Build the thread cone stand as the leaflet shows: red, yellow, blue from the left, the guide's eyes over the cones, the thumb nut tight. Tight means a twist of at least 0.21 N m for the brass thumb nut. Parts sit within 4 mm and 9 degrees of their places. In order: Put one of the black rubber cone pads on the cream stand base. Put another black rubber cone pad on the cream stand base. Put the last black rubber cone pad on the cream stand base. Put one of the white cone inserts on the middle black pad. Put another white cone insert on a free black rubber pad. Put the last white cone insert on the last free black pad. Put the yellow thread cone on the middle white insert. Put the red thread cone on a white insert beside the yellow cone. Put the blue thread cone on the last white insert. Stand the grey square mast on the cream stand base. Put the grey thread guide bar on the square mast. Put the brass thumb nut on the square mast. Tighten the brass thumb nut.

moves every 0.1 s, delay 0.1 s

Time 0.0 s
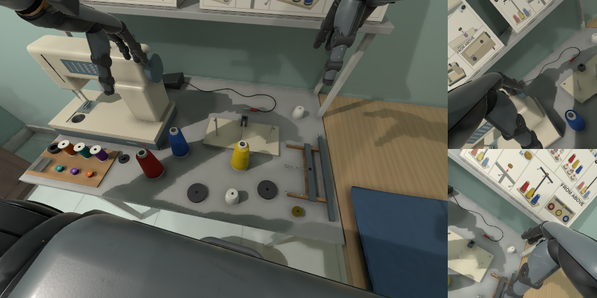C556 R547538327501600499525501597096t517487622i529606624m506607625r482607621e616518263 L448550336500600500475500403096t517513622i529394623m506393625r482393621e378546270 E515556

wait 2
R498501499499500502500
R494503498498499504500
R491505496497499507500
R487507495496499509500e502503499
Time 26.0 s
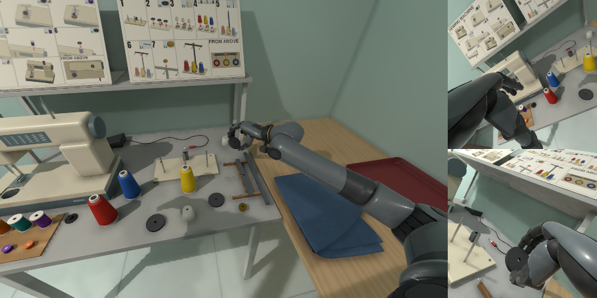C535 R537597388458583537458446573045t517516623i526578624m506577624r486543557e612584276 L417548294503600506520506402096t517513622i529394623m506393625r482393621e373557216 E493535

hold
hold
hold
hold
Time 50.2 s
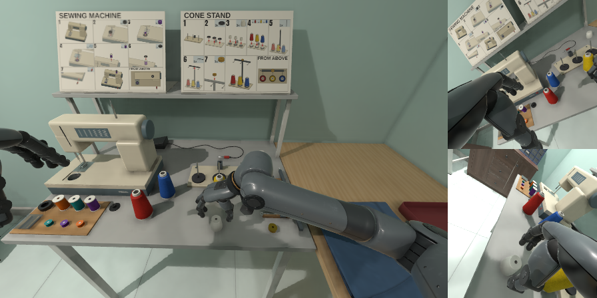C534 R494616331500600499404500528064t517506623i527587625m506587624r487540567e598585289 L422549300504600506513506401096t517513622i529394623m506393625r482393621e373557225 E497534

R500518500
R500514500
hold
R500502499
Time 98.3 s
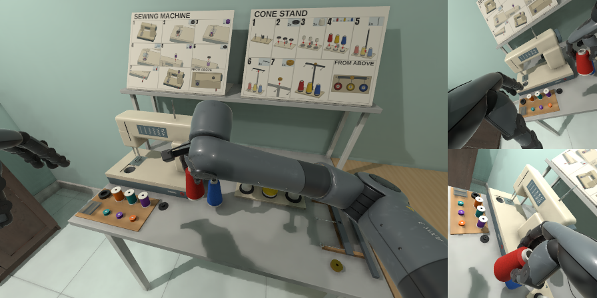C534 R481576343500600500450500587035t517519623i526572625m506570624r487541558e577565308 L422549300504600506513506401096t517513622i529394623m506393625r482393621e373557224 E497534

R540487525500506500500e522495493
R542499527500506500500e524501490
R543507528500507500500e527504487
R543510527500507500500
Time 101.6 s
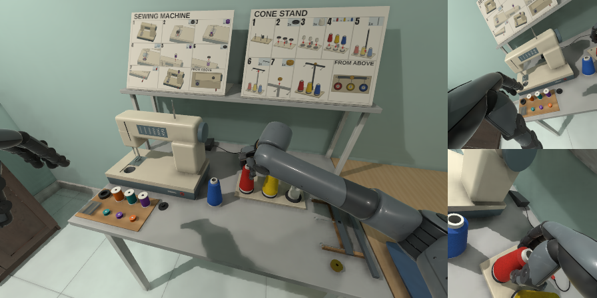C534 R522602369500600500471500596040t517517623i526574624m506573624r487542557e600577292 L422549300504600506513506401096t517513622i529394623m506393625r482393621e373557225 E497534

Rt500495500i501506500m500507500r500500502
Rt500490500i501511500m500512500r500499505
Rt500492500i501510500m500511500r500499505
Rr500499506
Rr500500505
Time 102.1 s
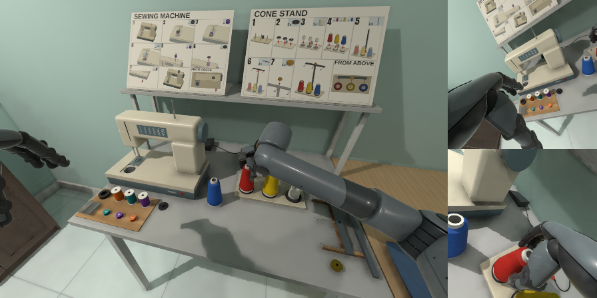C534 R522602369500600500471500596061t517508623i527585625m506585624r487540563e600577292 L422549300504600506513506401096t517513622i529394623m506393625r482393621e373557225 E497534

hold
R500498500r500500502
R500488500e500491504
R499476499
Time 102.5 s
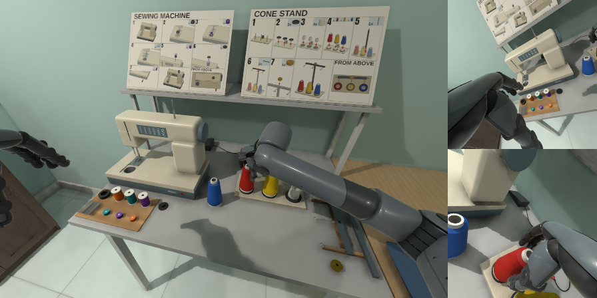C534 R522602369500600500471500596062t516507623i527586625m506585624r487540566e600576292 L422549300504600506513506401096t517513622i529394623m506393625r482393621e373557225 E497534

R492468496500498500500
R483468493499496500500
R469482487499493500500
R457499483500490500500
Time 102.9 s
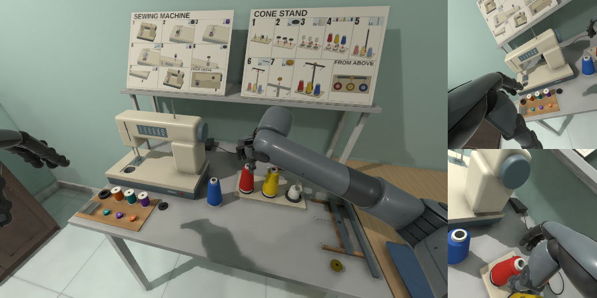C534 R517589367499600500467500594062t516507623i527586625m506586624r487540567e596572297 L422549300504600506513506401096t517513622i529394623m506393625r482393621e373557225 E497534

R452509481500488499500
R453510481500488500500
R460508483500490500500
R471506487500493500500
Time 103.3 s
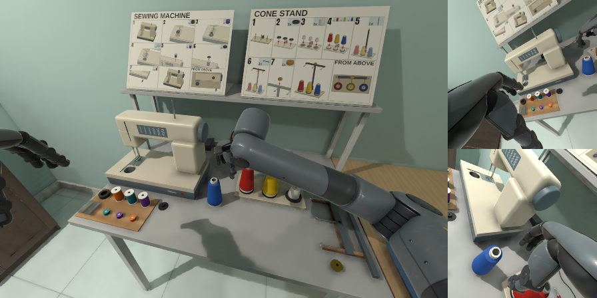C534 R497592359500600500451500587062t516507623i527586625m506586624r487540567e586574301 L422549300504600506513506401096t517513622i529394623m506393625r482393621e373557225 E497534

R485503493
R495502498500499501500
hold
hold
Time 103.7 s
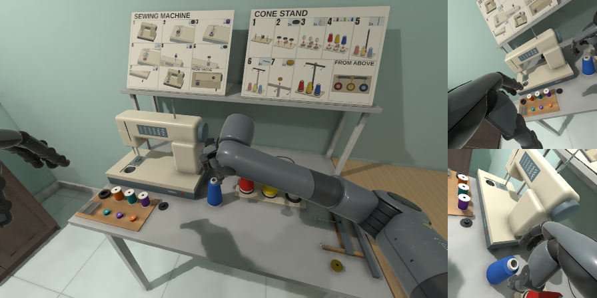C534 R491594356500600500447500585062t516507623i527586625m506586624r487540567e584575302 L422549300504600506513506401096t517513622i529394623m506393625r482393621e373557225 E497534

R500507499
R500515499
R500522499
R501526500e504508495
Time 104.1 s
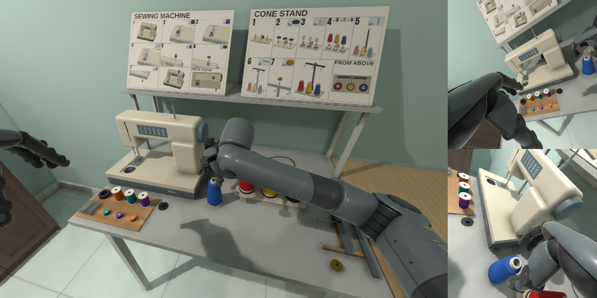C534 R491598356500600500447500585062t516507623i527586625m506586624r487540567e585578301 L422549300504600506513506401096t517513622i529394623m506393625r482393621e373557225 E497534

R501524500
R501518500
R500510500
hold
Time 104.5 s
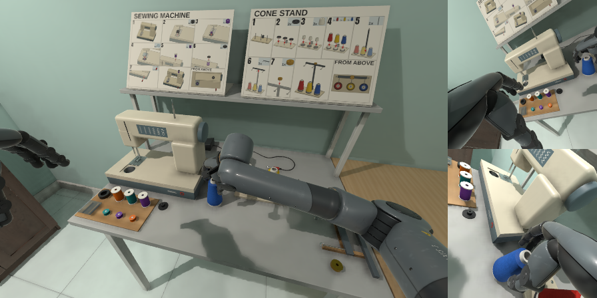C534 R492607356500600500447500585062t516507623i527586625m506586624r487540567e586580299 L422549300504600506513506401096t517513622i529394623m506393625r482393621e373557225 E497534

hold
hold
Rt500507500i499494500m500495500
Rt500513500i499488500m500489500
Rt500513500i499488500m500488500
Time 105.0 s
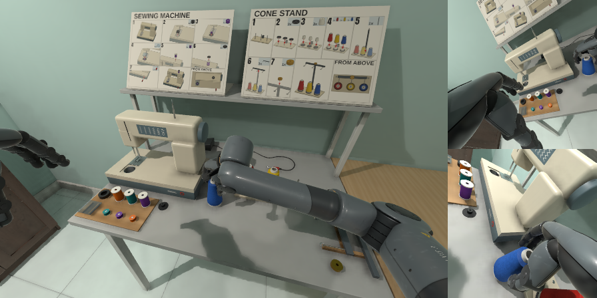C534 R492607356500600500447500585050t516513623i527580625m506581624r487540567e586580299 L422549300504600506513506401096t517513622i529394623m506393625r482393621e373557225 E497534

Rt500511500i499488500m500488500
Rt500497500i500495500m500496500
Ri500501500
Rt501507499i500497499m500498499r500500499
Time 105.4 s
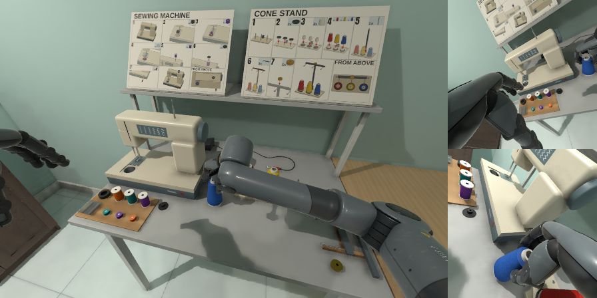C534 R492607356500600500447500585040t516516623i526573625m506572624r487540567e586580299 L422549300504600506513506401096t517513622i529394623m506393625r482393621e373557225 E497534

Rt502517497i499493498m500494498r500500497
Rt502522496i499489498m500491498
Ri499489498m500491497r500500497
R500495499t502520496i499488498m500491497r500500497
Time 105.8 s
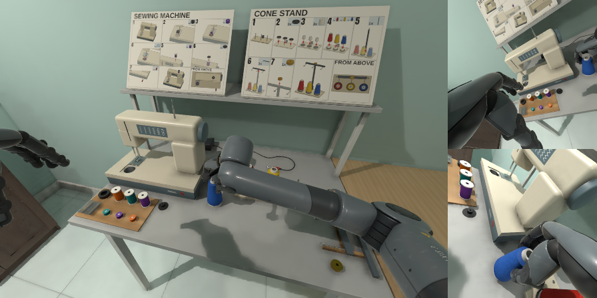C534 R492607356500600500447500585035t516520623i526572625m506570624r487540563e586580299 L422549300504600506513506401096t517513622i529394623m506393625r482393621e373557225 E497534

R500487499m500491497r500500497
R509479497500501500500r500500497
R524473491500502500500r500500497
R538472485500504500500
